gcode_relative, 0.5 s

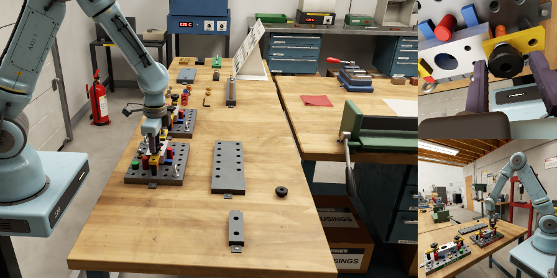R 422 151 96, 0 1 -100, -8 -100 -1, 41. Base. Camera 617 -812 600, -4 89 -45, 100 5 2

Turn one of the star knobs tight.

G91 G1 X-17.1 Y-9.5 Z-0.1 A-0.3 B-0.3 C60.8 S40.8
